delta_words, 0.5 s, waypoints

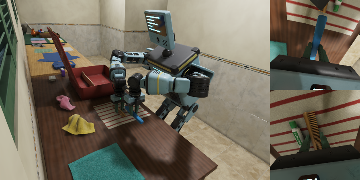R -71 636 936, 0 100 0, -84 0 -55, 32. L 26 544 779, 0 100 1, 85 -1 53, 23. Base. Camera 654, 3 45 89, 100 -6 0

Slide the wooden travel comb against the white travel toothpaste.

R right 0 tipaway 0 open 15 L right 0 close 3 B500500500
